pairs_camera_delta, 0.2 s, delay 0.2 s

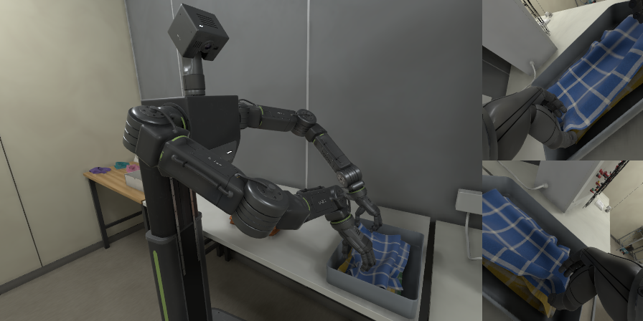R 338 294 683, -1 93 38, 79 24 -56, 38, tips 13 14 104, 17 65 105, 3 65 105, -10 65 102, -23 66 92. L 469 250 871, -5 94 33, -77 -25 59, 35, tips 13 -16 104, 17 -63 105, 4 -63 105, -11 -63 102, -23 -65 92. Base. Camera 547, -6 -97 -25

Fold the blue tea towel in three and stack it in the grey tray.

R: position x=-8 y=-31 z=-1 grip=+1 thumb thumb_x=+0 thumb_y=-1 thumb_z=+0 index index_x=+0 index_y=-1 index_z=-1 middle middle_x=+1 middle_y=+1 middle_z=+1 ring ring_x=+0 ring_y=+0 ring_z=+0 little little_x=+0 little_y=+0 little_z=+0 | L: position x=-8 y=-31 z=-3 rotation rx=+0.1 ry=+0.0 rz=+0.0 grip=-1 thumb thumb_x=+0 thumb_y=+0 thumb_z=+0 index index_x=+1 index_y=+0 index_z=+0 middle middle_x=+0 middle_y=+0 middle_z=+0 ring ring_x=+1 ring_y=+0 ring_z=+0 little little_x=+0 little_y=+1 little_z=+0 | base forward=+0 left=+0 turn_left=+0.0
